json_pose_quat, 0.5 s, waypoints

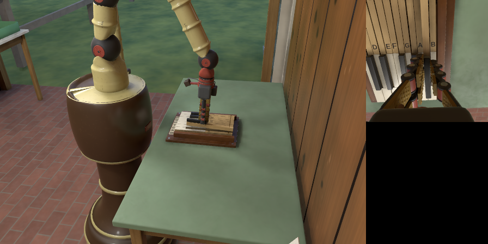R 474 14 917, -7 -2 -100, 15 -99 1, 10. Base. Camera 832 -1145 1640, -31 80 -52, 94 35 -3
{"arm": {"position": [0.474, 0.014, 0.917], "rotation": [0.007, 0.997, 0.075, -0.034], "gripper": 0.010}, "base": [0.000, 0.000, 0.000]}

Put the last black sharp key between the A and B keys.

{"arm": {"position": [0.473, 0.014, 0.907], "gripper": 0.000}}
